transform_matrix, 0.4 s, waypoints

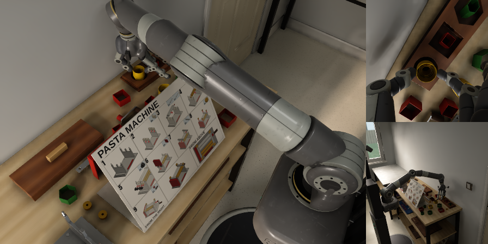R 766 -205 59, -2 -18 -98, -92 -38 8, 43, tips 0 -35 175, 30 116 164, 0 31 178, -30 117 164. Base. Camera 199 518 915, 27 -55 -79, -86 -50 5
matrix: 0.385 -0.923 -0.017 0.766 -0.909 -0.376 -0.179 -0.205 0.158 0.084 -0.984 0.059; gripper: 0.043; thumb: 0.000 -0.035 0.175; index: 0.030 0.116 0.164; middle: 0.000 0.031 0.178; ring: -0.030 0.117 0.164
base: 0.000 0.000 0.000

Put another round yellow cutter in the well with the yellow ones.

matrix: 0.390 -0.921 -0.011 0.766 -0.907 -0.382 -0.179 -0.205 0.161 0.079 -0.984 0.052; gripper: 0.028; thumb: 0.000 -0.034 0.176; index: 0.030 0.116 0.163; middle: 0.000 0.028 0.177; ring: -0.030 0.119 0.162
base: 0.000 0.000 -0.001
